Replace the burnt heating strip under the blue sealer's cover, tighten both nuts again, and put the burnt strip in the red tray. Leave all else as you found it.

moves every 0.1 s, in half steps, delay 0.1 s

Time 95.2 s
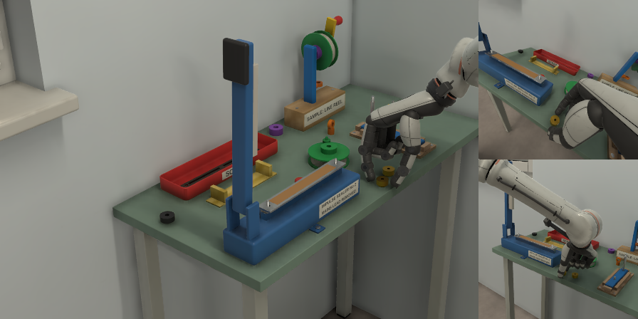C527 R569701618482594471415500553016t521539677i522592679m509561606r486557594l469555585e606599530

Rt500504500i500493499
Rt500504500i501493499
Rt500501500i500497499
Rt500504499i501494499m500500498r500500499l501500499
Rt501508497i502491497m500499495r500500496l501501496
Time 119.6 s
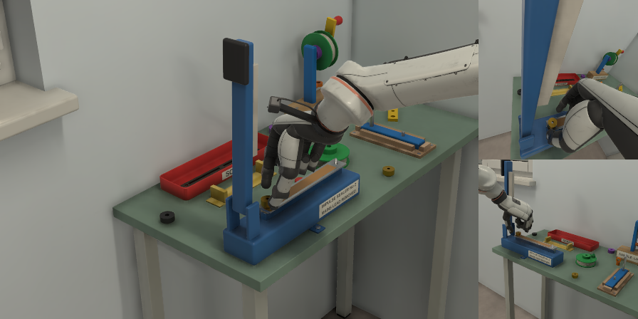C527 R511679571466594494483500598031t522530676i522603678m509562604r486557591l469556584e617590476

R545494542504482493500r500500502
R548498544505476491500m500500501l501500500
R549500547505476491500
R551498551507478492500
R557500554507478492500
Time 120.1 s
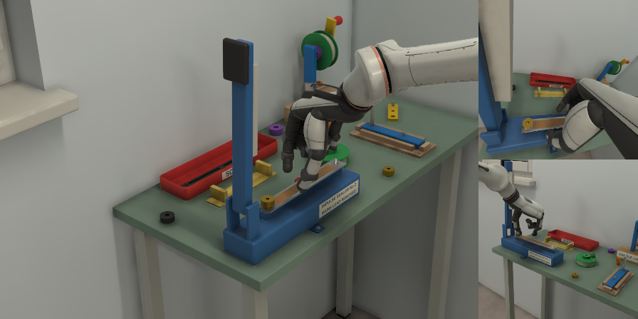C527 R523678582473596492466498594031t522530676i522603678m509562606r486557594l470556585e612590475

R564500558508476491500
R568500563506474490500
R568500565507474488500
R571500569509472489500
R574500568509472489500
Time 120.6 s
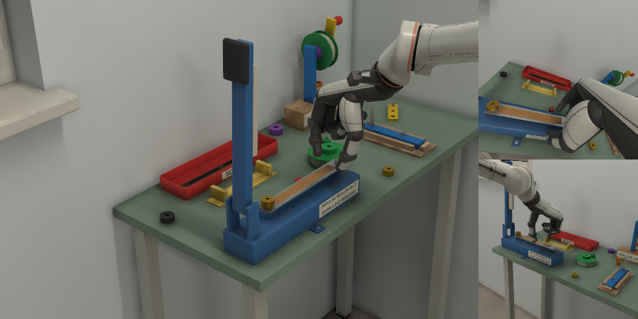C527 R543678600484598493443496582031t522530676i522603678m509562605r486557594l470556585e604588487

R575500569507472488500
R574500568507472488500
R572500567506472490500
R558500555509470489500
R541504538509472489500
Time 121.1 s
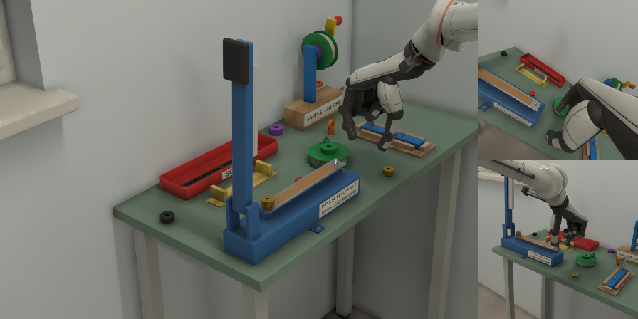C527 R562678618494600496424498565031t522530676i522603678m509562605r486557594l470556585e602590503

R536526533505482491500
R542554536502492497500
R531570527
R514568513
R503552502
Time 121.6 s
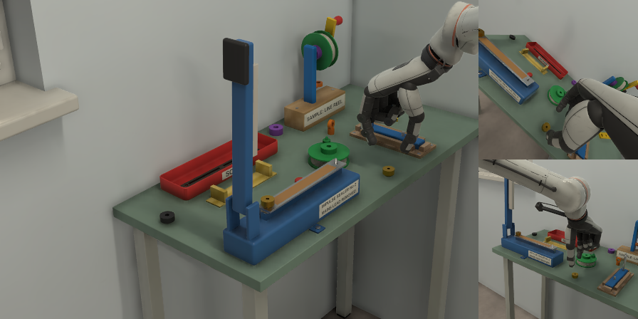C527 R573688628499600500415500553031t522530676i522603678m509562605r486557594l470556585e604593517

R501532498
R499512497
hold
hold
hold
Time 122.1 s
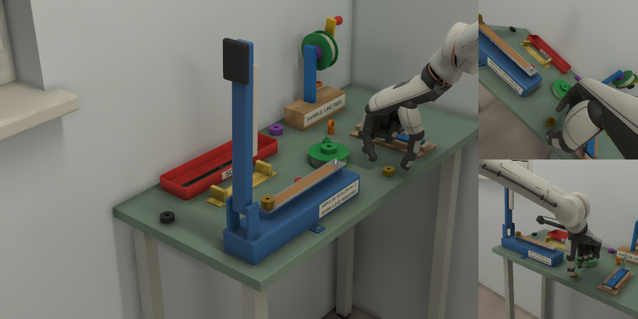C527 R573696629499600500415500553031t522530676i522603678m509562605r486557594l470556585e604594520

hold
R499506497t500504500i500496500
R499516497
R499520497
R499516497501500498500t499503500i499496500
R501512498
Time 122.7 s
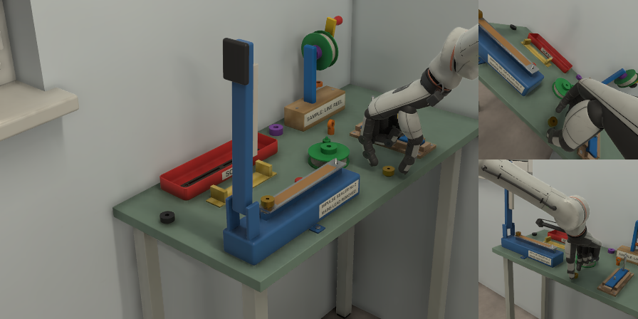C527 R573699628499600500415500553026t522534676i522600678m509562605r486557594l470556585e604594520

R501508498t500503500i500496500
Rt500503500i500496500
R499500497t500503500i500496500
Rt500503500i500495500
Rt500503500i500495500
